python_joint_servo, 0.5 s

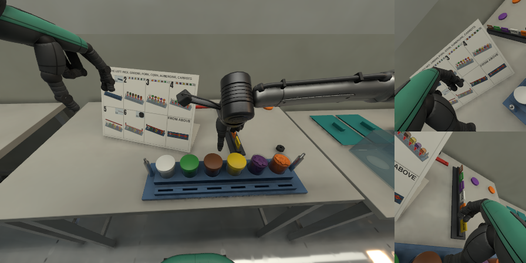R joints 117 42 -102 128 65 -93 106, 446 -100 138, 1 -1 -100, 94 -35 2, 73, tips 15 2 125, 24 90 125, 7 90 125, -10 40 61, -21 39 56. L joints 101 68 -51 126 90 -96 42, 407 200 309, 0 1 -100, -96 27 0, 70, tips 14 -4 124, 23 -89 125, 6 -89 125, -10 -40 66, -21 -39 60. Torso joints 229. Base. Head -2 34. Camera 150 -4 436, 74 -3 -68, -4 -100 1
right.servo_j([2.049, 0.737, -1.776, 2.237, 1.142, -1.619, 1.843])
right.gripper.move(0.073)
right.move_thumb(0.015, 0.002, 0.125)
right.move_index(0.024, 0.090, 0.125)
right.move_middle(0.007, 0.090, 0.125)
right.move_ring(-0.010, 0.040, 0.061)
right.move_little(-0.021, 0.039, 0.056)
left.servo_j([1.758, 1.184, -0.888, 2.208, 1.571, -1.674, 0.735])
left.gripper.move(0.070)
left.move_thumb(0.014, -0.004, 0.124)
left.move_index(0.023, -0.089, 0.125)
left.move_middle(0.006, -0.089, 0.125)
left.move_ring(-0.010, -0.040, 0.066)
left.move_little(-0.021, -0.039, 0.060)
torso.move(0.229)
base.move(0.000, 0.000, 0.000)
head.move(-0.040, 0.602)

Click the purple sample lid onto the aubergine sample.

right.servo_j([2.029, 0.906, -1.824, 1.973, 1.115, -1.253, 1.281])
right.gripper.move(0.074)
right.move_thumb(0.015, 0.001, 0.125)
right.move_middle(0.007, 0.091, 0.125)
right.move_ring(-0.010, 0.040, 0.064)
right.move_little(-0.021, 0.039, 0.059)
left.servo_j([1.761, 1.181, -0.887, 2.206, 1.572, -1.678, 0.735])
left.move_thumb(0.015, -0.003, 0.124)
left.move_ring(-0.010, -0.040, 0.065)
torso.move(0.228)
head.move(-0.038, 0.600)
